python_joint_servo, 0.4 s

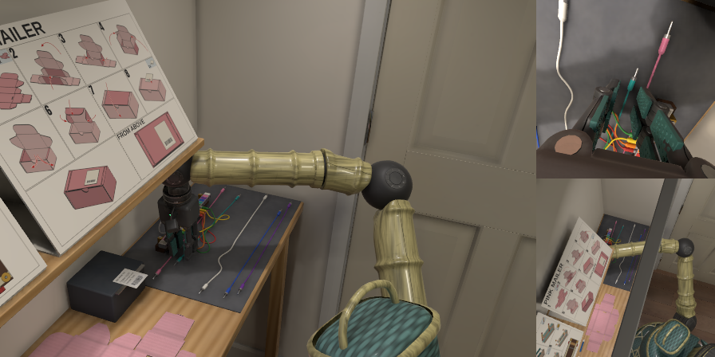R joints 142 30 64 94 -52 -96 -61, 685 -108 34, 5 -11 -99, 91 42 0, 28. Torso joints 98. Base. Camera -118 454 763, 60 -64 -48, -70 -71 6
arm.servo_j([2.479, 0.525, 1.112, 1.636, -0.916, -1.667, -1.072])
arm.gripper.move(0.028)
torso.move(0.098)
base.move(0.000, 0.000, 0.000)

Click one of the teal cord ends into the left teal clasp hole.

arm.servo_j([2.478, 0.525, 1.108, 1.631, -0.916, -1.667, -1.069])
arm.gripper.move(0.014)
